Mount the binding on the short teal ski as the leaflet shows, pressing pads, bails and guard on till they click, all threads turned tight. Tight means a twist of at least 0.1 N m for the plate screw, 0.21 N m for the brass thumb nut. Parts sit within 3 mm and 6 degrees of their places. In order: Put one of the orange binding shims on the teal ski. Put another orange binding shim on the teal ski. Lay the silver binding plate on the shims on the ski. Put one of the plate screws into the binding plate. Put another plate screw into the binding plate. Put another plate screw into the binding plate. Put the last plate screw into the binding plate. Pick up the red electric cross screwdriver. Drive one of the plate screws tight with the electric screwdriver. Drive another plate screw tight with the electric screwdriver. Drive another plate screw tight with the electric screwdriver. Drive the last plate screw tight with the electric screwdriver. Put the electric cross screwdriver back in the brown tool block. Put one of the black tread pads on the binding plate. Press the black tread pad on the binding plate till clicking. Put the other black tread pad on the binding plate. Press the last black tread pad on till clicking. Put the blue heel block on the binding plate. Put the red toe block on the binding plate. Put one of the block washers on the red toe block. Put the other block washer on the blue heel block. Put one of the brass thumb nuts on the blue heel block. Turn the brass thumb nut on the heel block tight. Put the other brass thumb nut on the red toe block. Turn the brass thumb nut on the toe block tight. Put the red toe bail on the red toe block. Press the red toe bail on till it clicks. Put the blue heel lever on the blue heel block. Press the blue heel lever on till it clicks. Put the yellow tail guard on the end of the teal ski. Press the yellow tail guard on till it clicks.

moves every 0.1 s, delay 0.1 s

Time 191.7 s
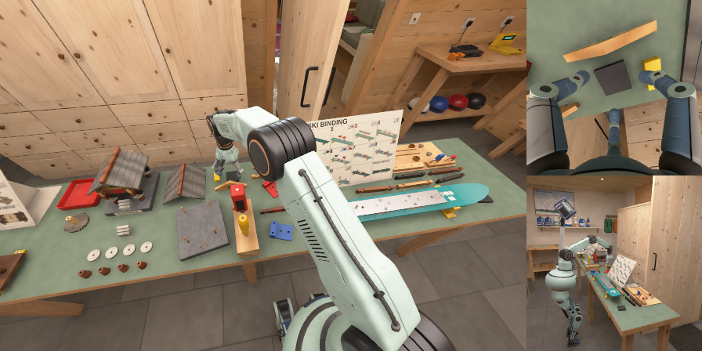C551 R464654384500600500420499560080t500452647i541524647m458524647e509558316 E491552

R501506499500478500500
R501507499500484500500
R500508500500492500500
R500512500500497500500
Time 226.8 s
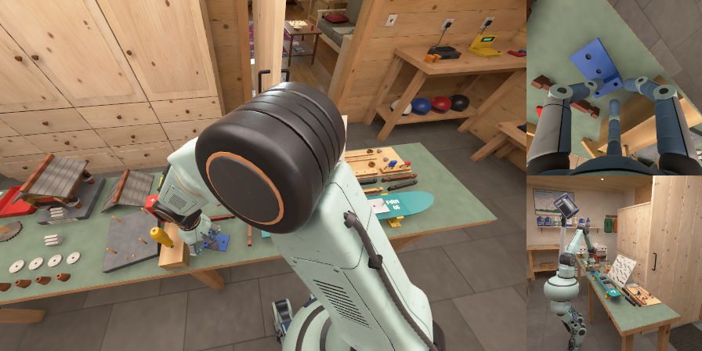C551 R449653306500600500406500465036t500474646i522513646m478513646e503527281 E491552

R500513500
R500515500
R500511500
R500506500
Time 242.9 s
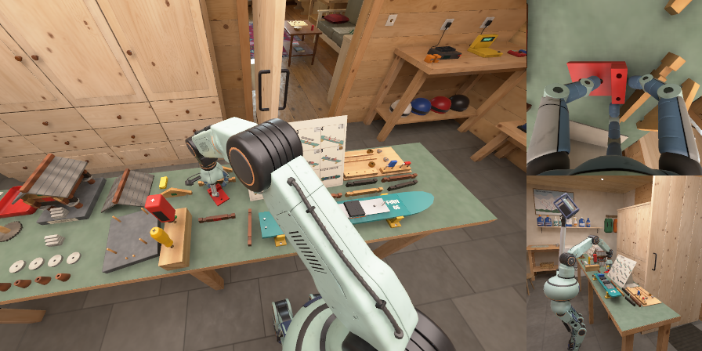C551 R450660365500600500486500599045t500470647i527515646m474515647e501554309 E491552

Rt500505500i496498500m505497500
Rt500505500i496498500m505497500
Rt500505500i496498500m505497500
Rt500505500i496497500m505497500
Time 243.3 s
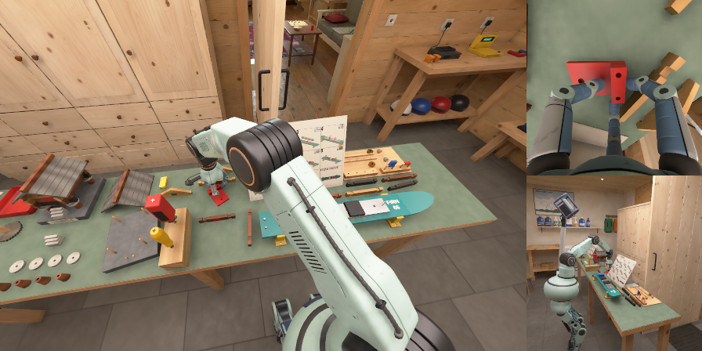C551 R450660365500600500486500599033t500476647i522513647m479512647e501554309 E491552

Rt500505500i496497500m505497500
Rt500505500i496497500m505497500
Rt500505500i495497500m506497499
Rt500505500i499500500m502499499
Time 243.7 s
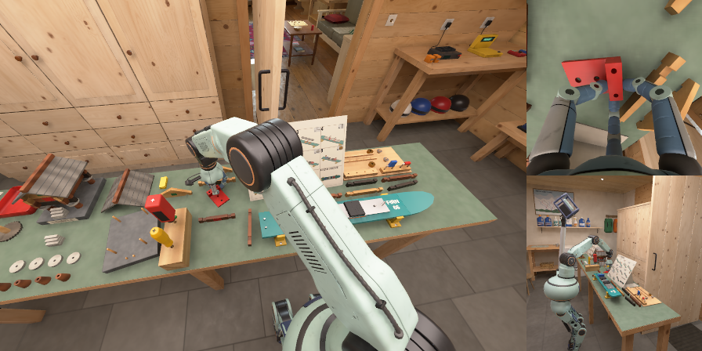C551 R450660365500600500486500599023t500482647i519511647m484509647e501554309 E491552

Rt500504498i493496497m507496497
Rt500512493i483490490m517490490
Rt500518489i474484483m526485483
Rt500520488i473484482m525486482
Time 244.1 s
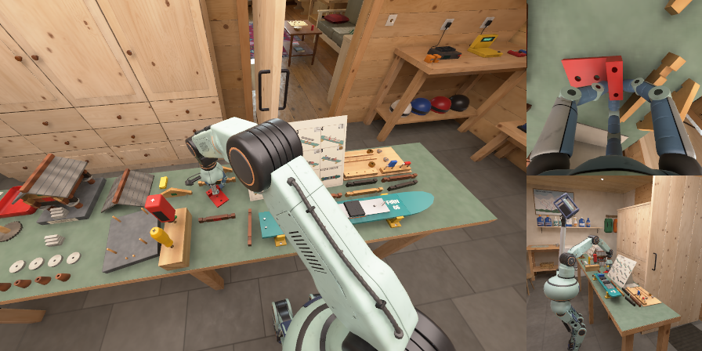C551 R450660365500600500486500599018t500485646i517510646m487507646e501554309 E491552

Rt500519489m524488483
Rm522489485
Ri475484483
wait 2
R500498500
R500494500i475483482m522490485
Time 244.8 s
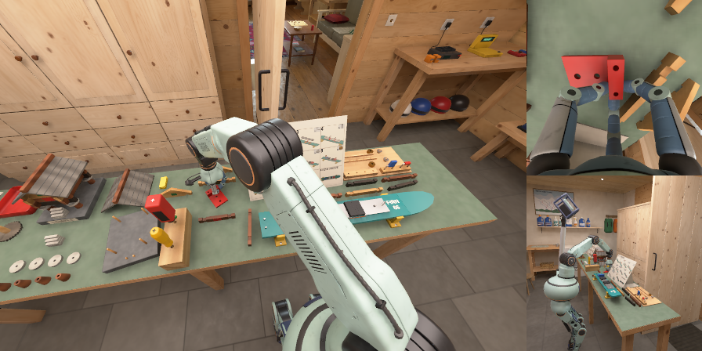C551 R450660365500600500486500599016t500485645i517510646m489506645e501554309 E491552

R500485500
R501475499
R506466498500498500500
R512461496500497500500
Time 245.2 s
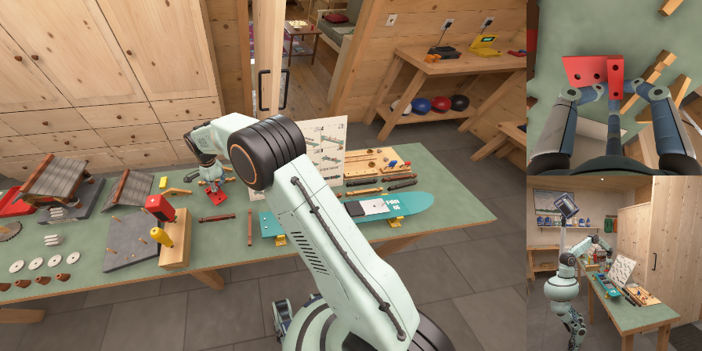C551 R451654365500600501486499599016t500485645i517510646m489506645e503551307 E491552

R522462492499495500500
R531464489499493500500i475482482m522490486
R538469486499492499500
R542475484499491499500
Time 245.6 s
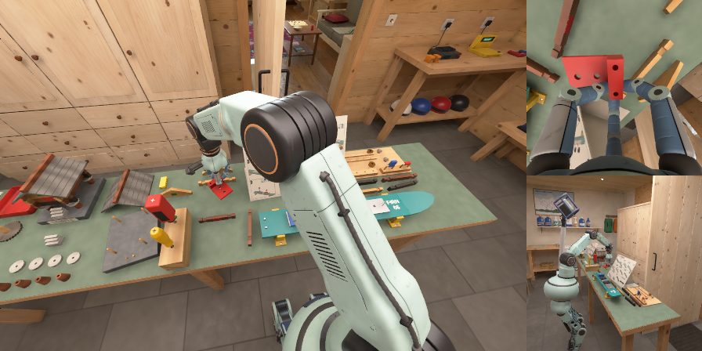C551 R459638361499600500479499598016t500485645i517510646m489506645e511537302 E491552

R545485484499490499500
R548492483499489500500
R549498482499489500500
R550500481499489499500
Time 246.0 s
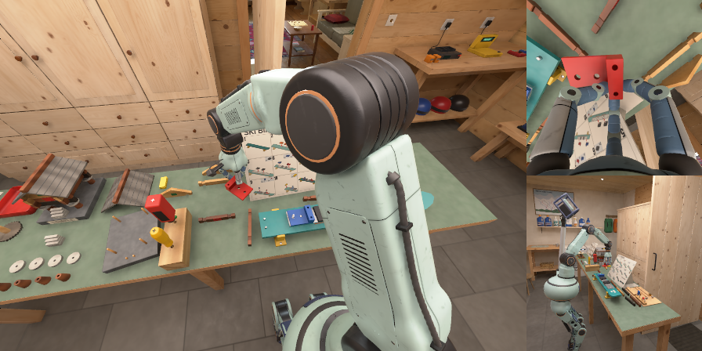C551 R478630355499600500464500593016t500485645i517510646m489506645e523524294 E491552

R550501481499489499500
R550501482499489499500
R551501484499489500500t501518490i475481482m521491487
R551501486499489500500
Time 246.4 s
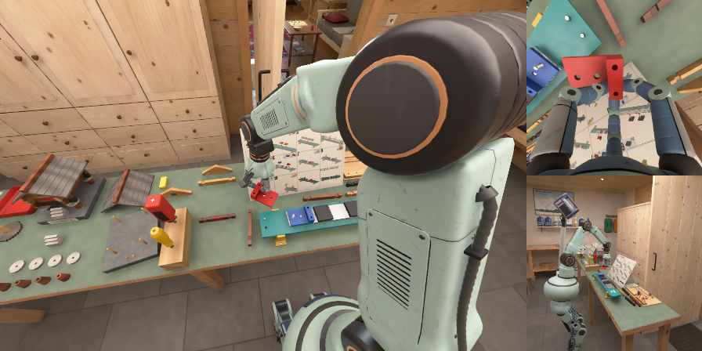C551 R500631347500600499449500586015t500485645i517510646m489506645e534516286 E491552

R552502491499489499500
R552502495499489499500
R552501498499489499500
R553501499499488499500t501519489i475482482m520490487
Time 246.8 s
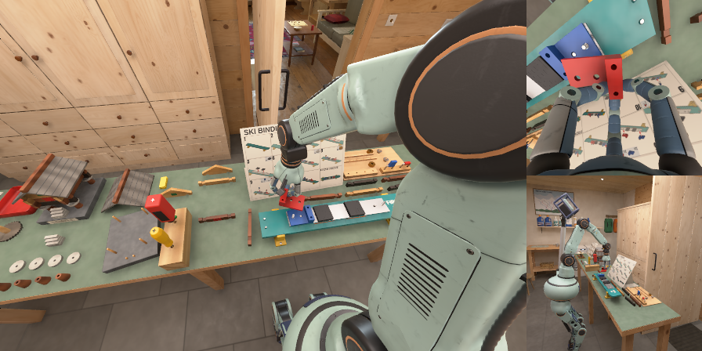C551 R523632342499600498436501577016t500485645i518509646m490507645e543512281 E491552

R553501500500488500500
R553502500500489500500
R553502500499489499500t501519489m519491488
R552503500499489499500
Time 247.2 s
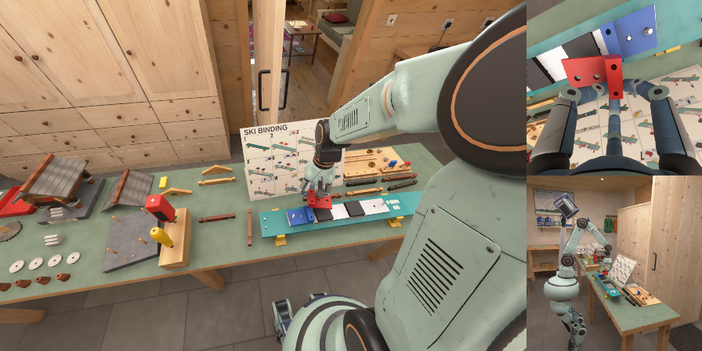C551 R546632342499600498423500564016t500485645i518509646m490506645e549510279 E491552

R553503501500489499500
R553503501500489499500
R552503500499489499500
R548503501499490499500t501519489m518491489
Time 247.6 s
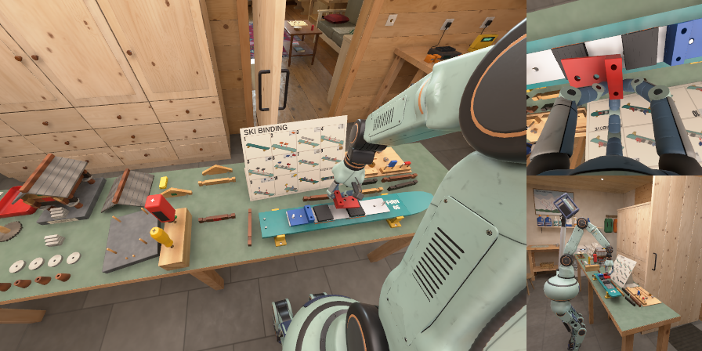C551 R569634342499600498414500551016t500485645i518509646m489507645e556511281 E491552

R537502501500492500500t501519489
R527501501500494500500t501519489i474482481
R516501500t501519489
R509501500500498499500t501519489
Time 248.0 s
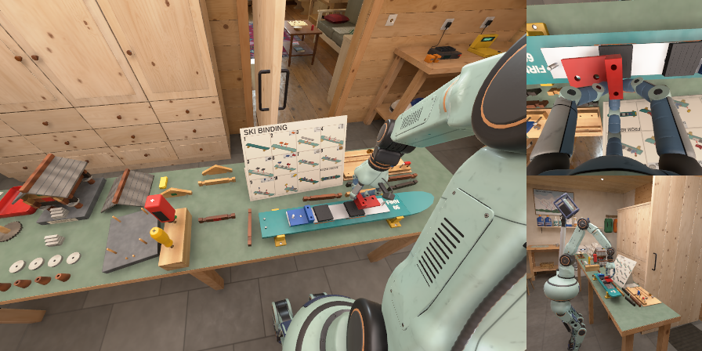C551 R586635342499600497408500540016t500485645i518509646m489507645e562513284 E491552

Rt501519489
R501500501t502519489m517491489
Rt502519489m517491490
Rt502519489
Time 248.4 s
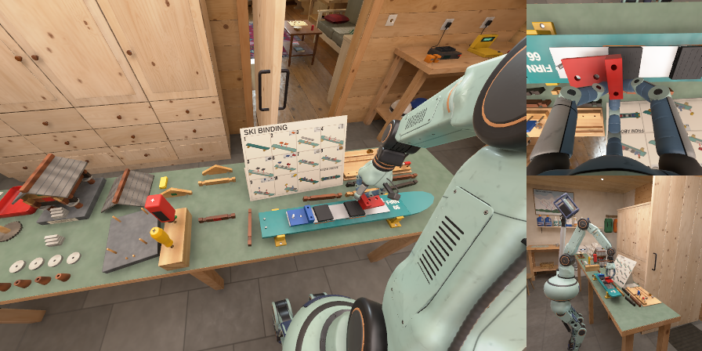C551 R588635342500600497408501538016t500485645i517509646m489506645e563514284 E491552

Rt502519489
Rt502519489
Rt502519489
Rt502519489
Rt502519489
R502500500t502519489m517492490
R505500499499501500500t502519489
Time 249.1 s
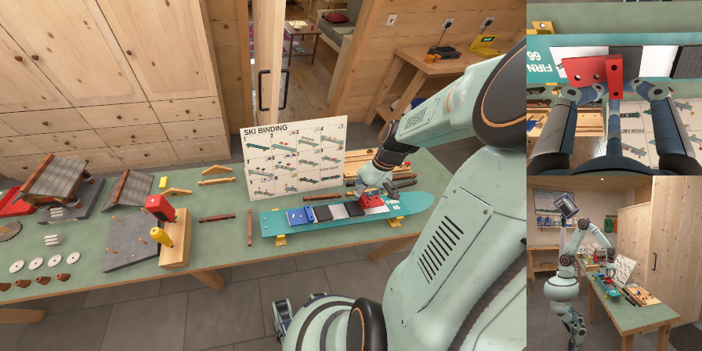C551 R588635342500600497408501538016t500485645i517509646m489506645e563514284 E491552

R511502499499502500500t502519489
R517503500499503499500t502519489m516492491
R520504500499503499500t502519489
R518503500500503499500t502519489
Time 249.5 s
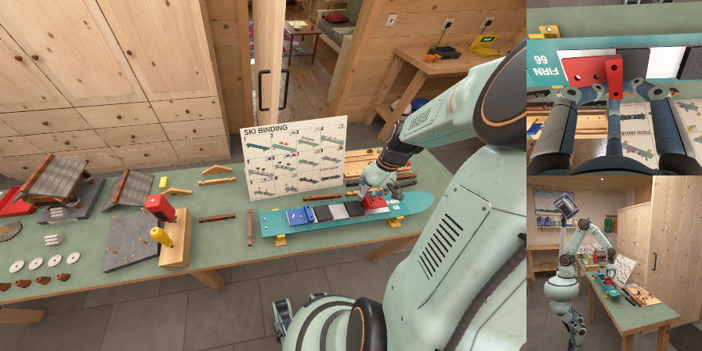C551 R593636341500600496409502540016t500485645i517509646m489506645e565515286 E491552

R511503500500502500500t502519489
R505502500t502519489
Rt502519489
Rt502519489i474481480
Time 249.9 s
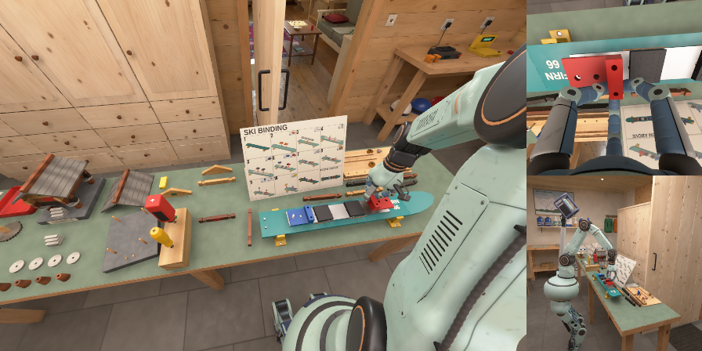C551 R598637341500600495410502543016t500485645i517509646m489507646e567516287 E491552

Rt502519488m515492491
Rt502519488
Rt502519488
R500501500t502519489
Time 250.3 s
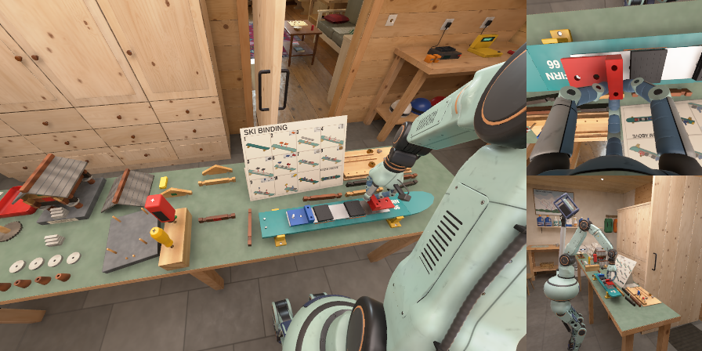C551 R598637341500600496410502543016t500485645i517509646m489506646e567516287 E491552

R500502500t502519489
R500502500t502519489m515493492
R499502500t502519489
R499504500t502519489
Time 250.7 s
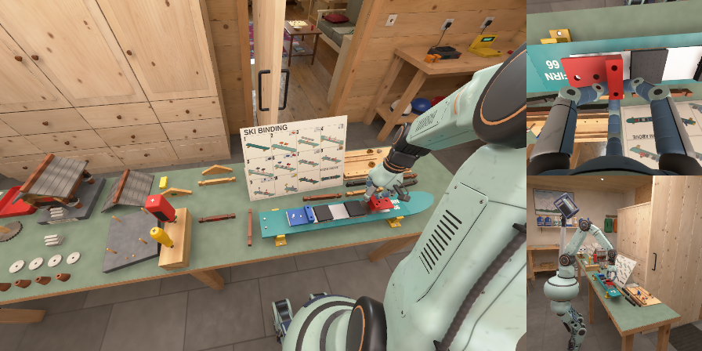C551 R598638342500600496410502543016t500485645i517509646m489506646e567516288 E491552

R500505500t502519489
R500506500t502519489
R500506500t502519489
R500506500t502519489
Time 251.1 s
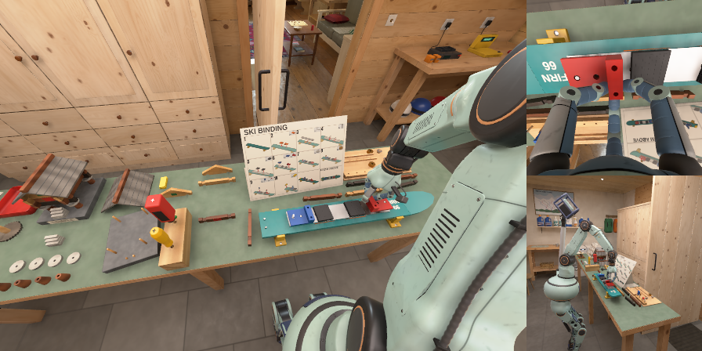C551 R598640342500600495410502543016t500485645i517509646m489506646e568517289 E491552

R500505499t502519489
R500505499t502519489
R500505500t502519489m514493492
R500505500t502519489
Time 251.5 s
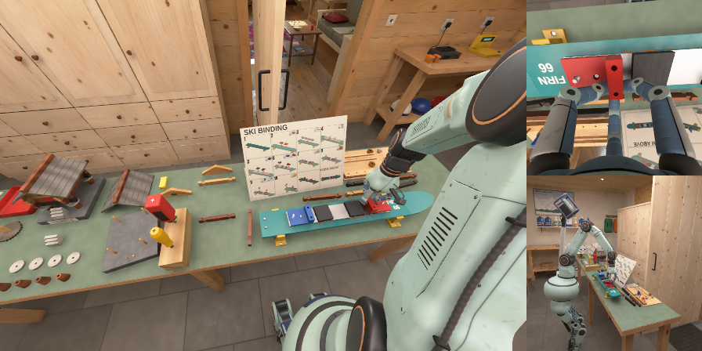C551 R598643341500600496410502543016t500485645i517509646m489507646e568518290 E491552

R500505500t502519489
R500504500t502519489
Rt502519490
R500500500t502519490
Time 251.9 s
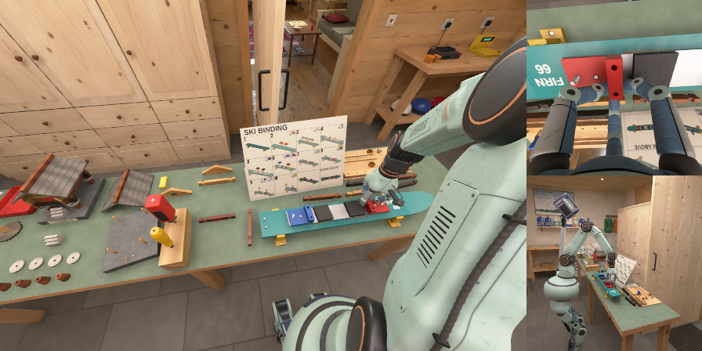C551 R598644342500600496410502543016t500485645i517509646m489506645e569519292 E491552

Rt502518490i474480480
R500500500t502520489
Rt502520489m514494493
Rt502520489
Rt502519489
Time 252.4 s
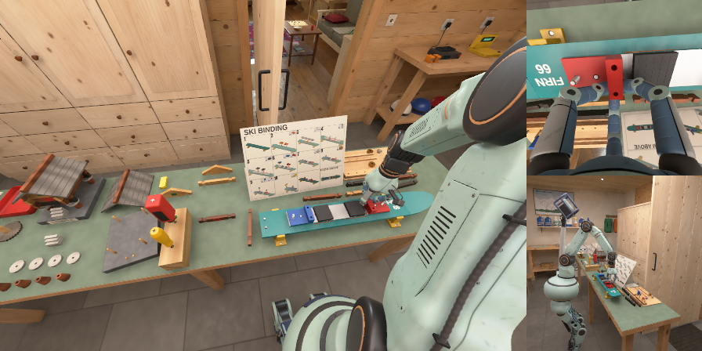C551 R598644341500600496410502543016t500485645i517509646m489506646e569518291 E491552

Rt501510495i486489492m507497497
Rt500500501i499500500m500499500
R500499500t500498500i502501500m498501500
Rt500496500i503502500m497502500
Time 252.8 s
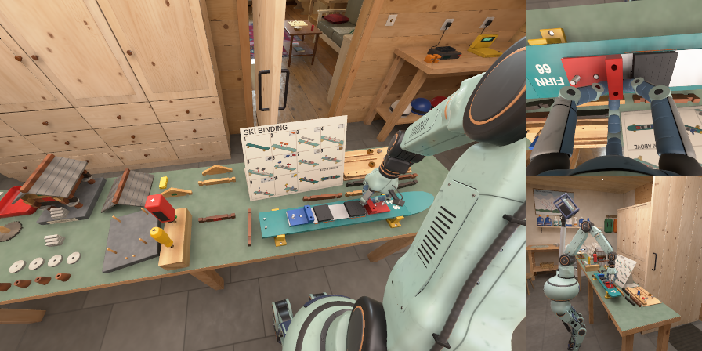C551 R598644341500600496410502543018t500484646i518510647m488506646e569518291 E491552

Rt500489500i508505500m488507500
Rt500485500i511507499m487508500
Rt500490500i507504500
Rt500496500i503502500
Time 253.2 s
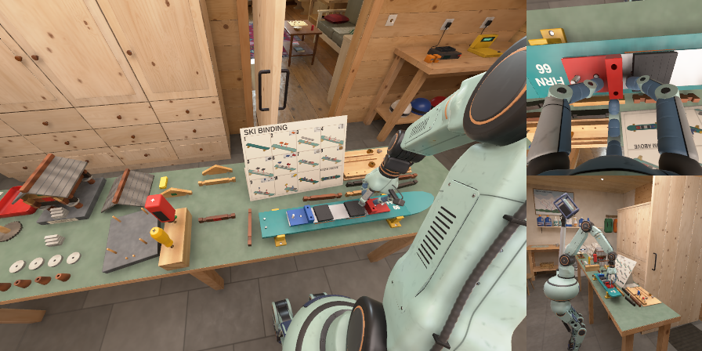C551 R598644341500600496410502543040t500471646i526514646m477513646e569518291 E491552

Ri501501501
Rm499501501
Ri501501502
Ri502502502
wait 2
R500500500
R500498500i503502501
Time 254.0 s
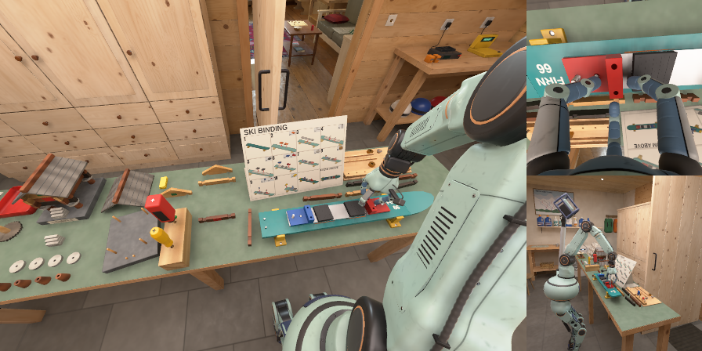C551 R598643341500600495410502543045t500470646i526515647m473516647e569518291 E491552

R500493500
R500488500
R499485502i500500499
R497485505t500505500i494497499m505497499
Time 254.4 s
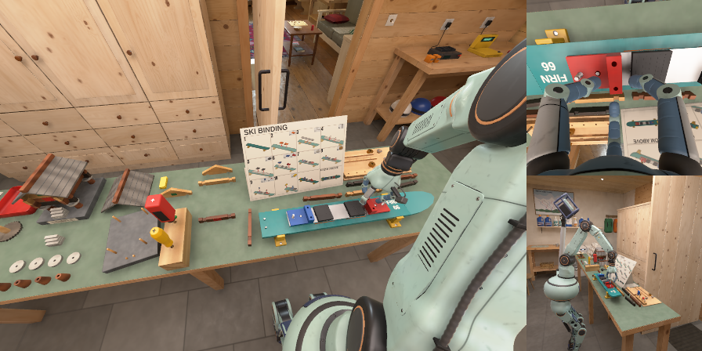C551 R598640341500600496410502543047t500470646i528516647m473516647e568517289 E491552

R492489513501500500500t500509500
R487493521502500500500t500504501m505497500
R482498529502499500500t500504500i496497500m504498500
R480502533502499500500t500503500i496497500m504498500
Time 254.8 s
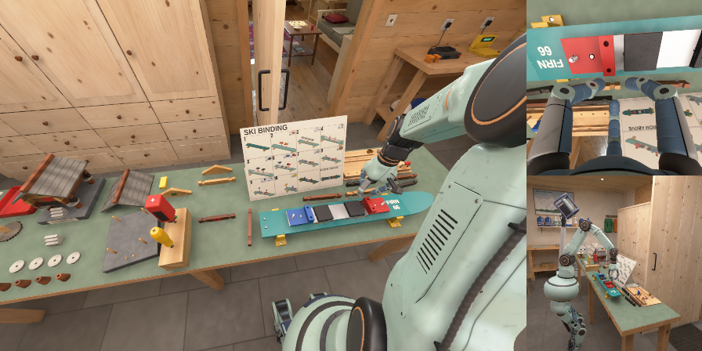C551 R594635348500600497410501543035t500476647i523513646m478513646e566516289 E491552

R482505529502500500500i496498500m503498500
R486505522502500500500t500505498i494497497m506496497
R492503513t500501500i499500500m500499500
R496502506t500507497i491494496m509495496
